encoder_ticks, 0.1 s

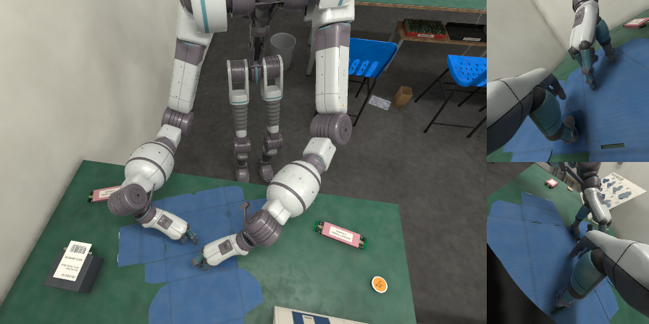R joints 30 20 17 96 50 -96 -58, 630 -398 21, 1 0 -100, 62 78 0, 71, tips 21 -4 153, 21 119 155, 9 54 85. L joints 62 1 -54 66 63 -46 -36, 740 -293 21, 10 -27 -96, -28 91 -29, 29, tips 24 -24 134, 24 -92 135, 8 -55 93. Torso joints 516. Base. Camera 897 -195 930, -50 6 -86, 15 99 -2
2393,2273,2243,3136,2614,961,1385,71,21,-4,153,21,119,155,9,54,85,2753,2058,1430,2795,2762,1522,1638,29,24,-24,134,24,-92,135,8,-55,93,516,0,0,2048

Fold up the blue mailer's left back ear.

2389,2269,2244,3121,2613,975,1372,56,22,2,154,22,114,156,9,54,83,2757,2051,1431,2780,2766,1525,1630,28,24,-25,133,24,-92,135,8,-54,93,515,0,0,2048
